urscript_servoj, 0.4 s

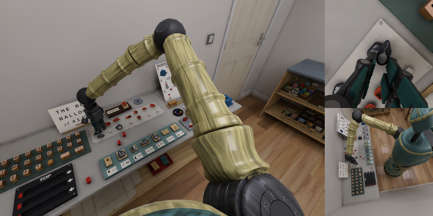R joints 115 25 42 96 114 54 -55, 785 -131 53, 0 0 -100, 95 30 0, 19. Torso joints 629. Base. Head -40 40. Camera 116 -55 683, 59 -49 -65, -64 -77 0
servoj([2.0154, 0.4450, 0.7272, 1.6689, 1.9932, 0.9449, -0.9676])
rq_move(211)
set_torso([0.629])
set_base([0.000, 0.000, 0.0000])
set_head([-0.6964, 0.7005])

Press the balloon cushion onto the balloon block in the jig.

servoj([2.0340, 0.4805, 0.7482, 1.7919, 1.9241, 0.9376, -1.1465])
rq_move(226)
set_base([0.000, 0.000, 0.0002])
